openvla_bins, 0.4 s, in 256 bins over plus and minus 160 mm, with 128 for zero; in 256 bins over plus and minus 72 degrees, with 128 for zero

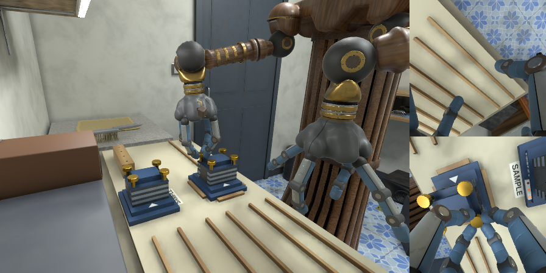R -13 48 719, 9 96 27, -83 -8 56, 18, tips 0 -20 179, 18 4 177, 4 18 177, -20 3 178. L 250 135 500, -2 95 31, 87 -13 47, 88, tips 0 54 179, 146 0 158, 0 -54 179, -146 0 157. Camera 391, 2 -95 -31

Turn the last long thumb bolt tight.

128 128 129 129 143 132 2 128 130 127 129 127 128 128 126 127 130 127 126 128 128 128 128 128 128 115 128 128 128 128 128 128 128 128 128 128 128 128
